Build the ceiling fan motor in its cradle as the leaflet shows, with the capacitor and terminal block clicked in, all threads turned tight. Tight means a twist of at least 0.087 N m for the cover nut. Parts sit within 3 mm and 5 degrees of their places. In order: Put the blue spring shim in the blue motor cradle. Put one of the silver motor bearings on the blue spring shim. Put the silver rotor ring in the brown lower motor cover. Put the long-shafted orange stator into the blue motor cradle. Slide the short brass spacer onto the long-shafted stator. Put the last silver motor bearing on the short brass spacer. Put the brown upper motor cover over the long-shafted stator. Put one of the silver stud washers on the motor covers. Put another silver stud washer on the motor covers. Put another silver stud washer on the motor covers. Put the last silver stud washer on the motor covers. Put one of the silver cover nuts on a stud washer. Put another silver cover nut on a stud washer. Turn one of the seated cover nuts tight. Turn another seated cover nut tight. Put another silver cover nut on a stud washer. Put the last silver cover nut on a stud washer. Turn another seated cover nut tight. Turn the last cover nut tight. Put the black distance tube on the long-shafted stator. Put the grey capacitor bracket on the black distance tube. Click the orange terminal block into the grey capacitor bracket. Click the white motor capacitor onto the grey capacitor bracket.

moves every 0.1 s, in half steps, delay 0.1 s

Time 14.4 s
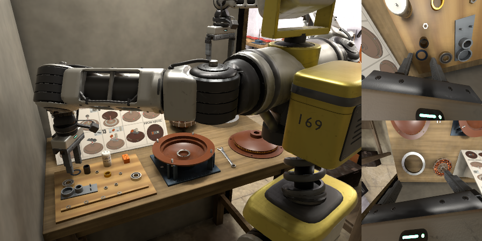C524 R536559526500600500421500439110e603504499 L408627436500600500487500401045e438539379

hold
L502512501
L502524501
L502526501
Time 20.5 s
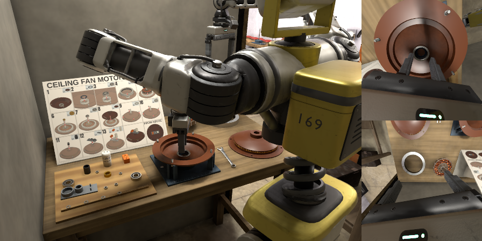C524 R536559526500600500421500439110e603504499 L495614449500600500487500401043e449525404

L416470453
L411490449e464486409
L411508449
L413520451500500500504
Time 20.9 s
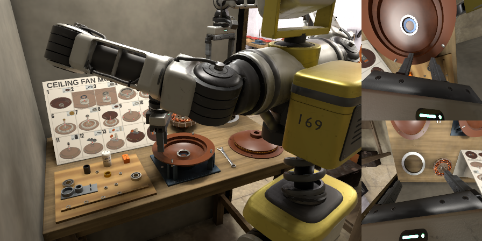C524 R536559526500600500421500439110e603504499 L479611439500600500486500401043e442522390

L421542456e475546421
L433558460e482562438
L450556472
L469542484
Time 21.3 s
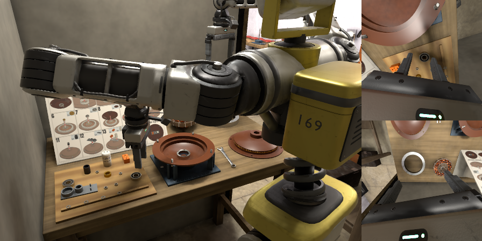C524 R536559526500600500421500439110e603504499 L463620430501600500487500401047e437531373

L485524493499500502500e498518493
hold
hold
hold
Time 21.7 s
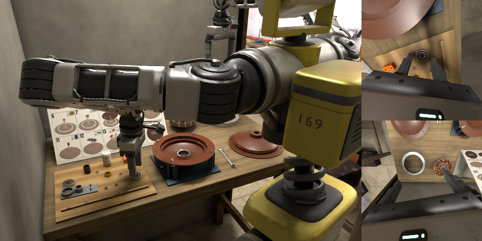C524 R536559526500600500421500439110e603504499 L460625429500600500486500401047e436535370

hold
L501512498
L499524497
L498528499
L500522500
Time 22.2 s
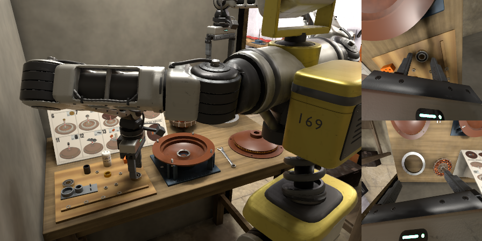C524 R536559526500600500421500439110e603504499 L460627429500600500487500401047e436536371

L500512500
L500504500
hold
L500500500500500500477
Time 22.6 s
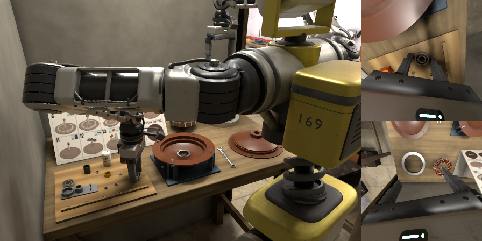C524 R536559526500600500421500439110e603504499 L460630429500600500487500401047e437537372

hold
hold
hold
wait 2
L505476504
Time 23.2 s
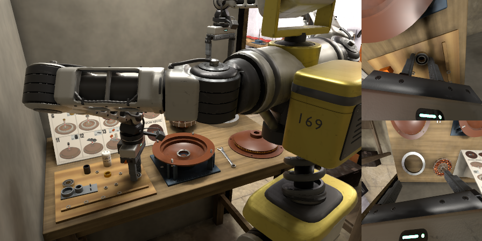C524 R536559526500600500421500439110e603504499 L460630429500600500486500401034e436537372

L512448508
L528428517
L546424527
L566432537
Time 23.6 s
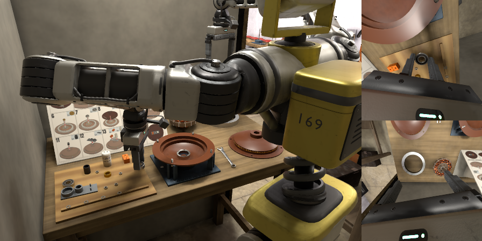C524 R536559526500600500421500439110e603504499 L466617432500600500487500401034e437532373

L577446543e516468568
L584472547
L589496551
L589516551
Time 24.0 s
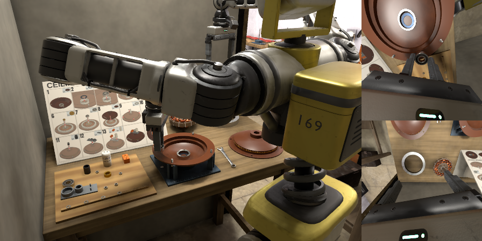C524 R536559526500600500421500439110e603504499 L481609441500600500486500401034e440528385

L584526547
L564528537
L545524525
L521514513
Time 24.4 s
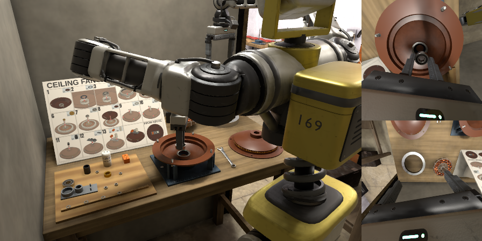C524 R536559526500600500421500439110e603504499 L497615450500600499487499401034e447531403

L507504504
hold
L500500500
hold
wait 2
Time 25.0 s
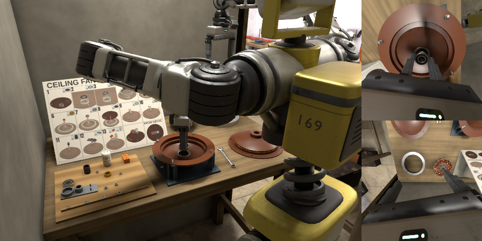C524 R536559526500600500421500439110e603504499 L499616451500600500487500401034e449533406

L498512499
L498524499e503508505
L498526499e503508505
L498518499
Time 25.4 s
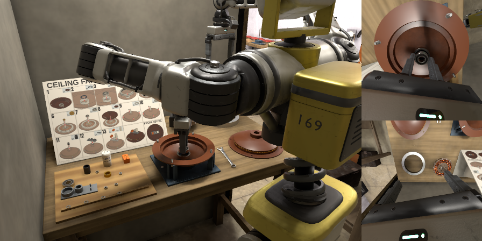C524 R536559526500600500421500439110e603504499 L498619451500600500486500401034e449534407

L500516500
L500516500
hold
hold
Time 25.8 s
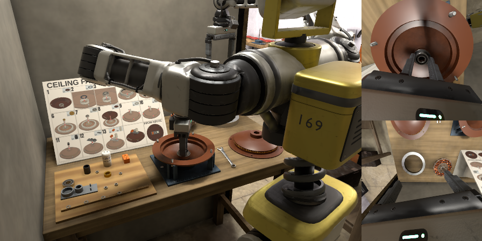C524 R536559526500600500421500439110e603504499 L498621451500600500487500401034e450535407

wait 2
L500506500
L500500500
hold
L500500500500500500510
L500500500500500500507
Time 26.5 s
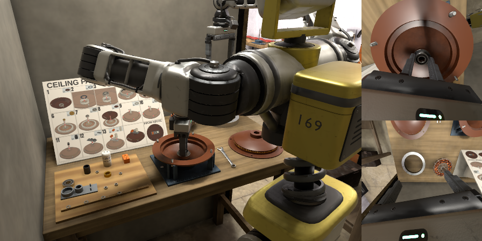C524 R536559526500600500421500439110e603504499 L498621451500600500487500401034e450535407

hold
hold
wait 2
L500492500
L500484500
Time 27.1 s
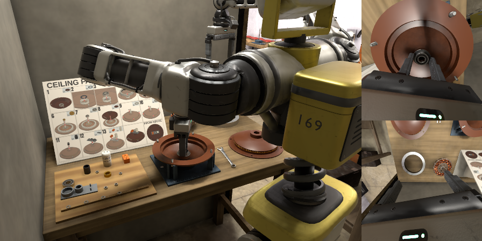C524 R536559526500600500421500439110e603504499 L498621451500600500487500401041e450535407

hold
L500496500
hold
L500500500500500500473
hold
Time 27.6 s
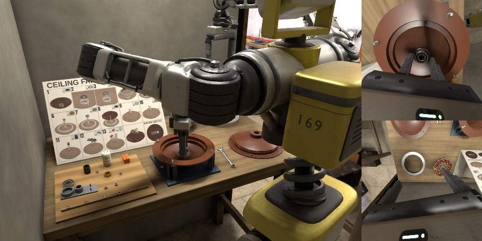C524 R536559526500600500421500439110e603504499 L498619451500600500487500401041e449534407

hold
hold
L500504500
L500512500
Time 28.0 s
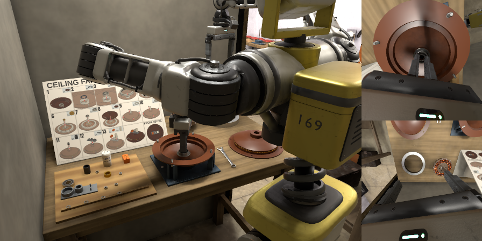C524 R536559526500600500421500439110e603504499 L498619451500600500487500401014e449534407

L500518500
L500520500
L500528500
L500536500
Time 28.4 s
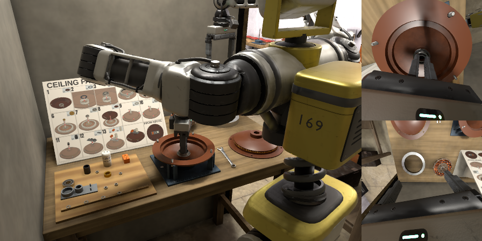C524 R536559525500600500421500439110e603504499 L498621451500600500487500401014e450535407

L500538500
hold
hold
hold
R501512509500504500500 L498500499
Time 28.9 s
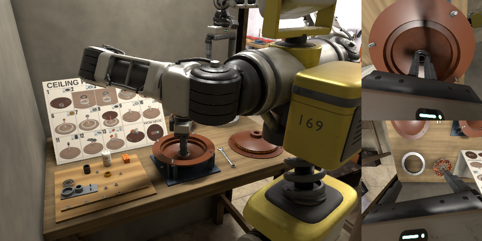C524 R536559525500600500421500439110e603504499 L498622451500600500487500401014e450536408

R504528514500508500496 L492474500
R509558519500512500500 L466448496
R512582523500516500497 L437440488
R513596525500518500500 L415448484
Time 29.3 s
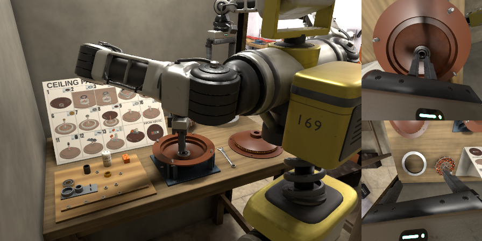C524 R537565528500600500417500444106e603507500 L495617450500600500486500401014e448533404

R512598527499518502500e507550519 L404456485e469470425
R515598526499516502500 L400458483
R515598526500518500495 L403458482
R513598525500518500500 L403458482
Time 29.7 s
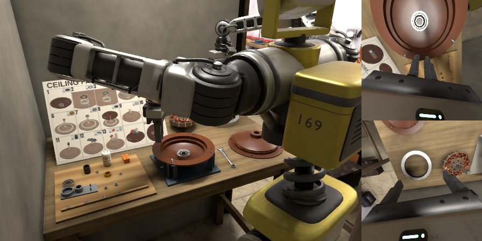C524 R540586533500600500411499455103e604517504 L476606447500600500487500401014e441527388

R511596524500518500497 L400458483
R513596525502516501500 L400458483
R513590525502516501500 L403460482
R512572521500512500500 L403460482e498490466
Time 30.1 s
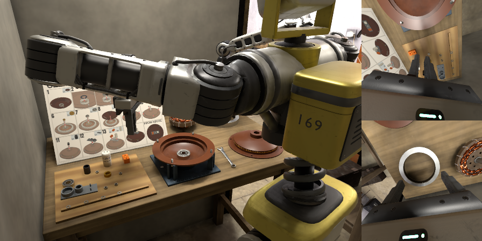C524 R543607539500600500406500467095e602527506 L454597443500600500486500401014e438525375

R508550515500510500500 L407462483e500488473
R502526507 L425468487
L449478490
L472488495500500500500
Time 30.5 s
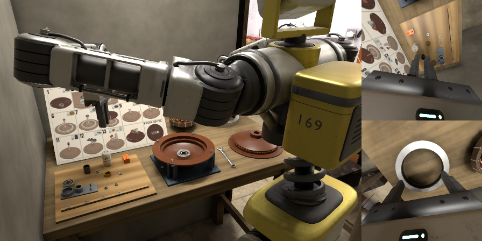C524 R544619542500600500403500474095e599533507 L435589439500600500486500401014e438524368

hold
hold
hold
hold
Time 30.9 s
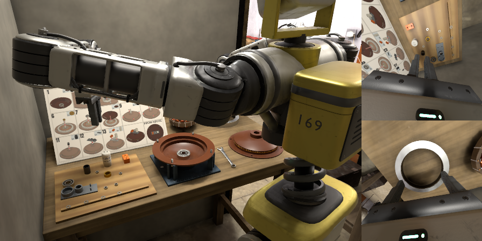C524 R544619542500600500403500474095e599533507 L432588439501600500487500401014e438523367

hold
L501502503
hold
hold
hold
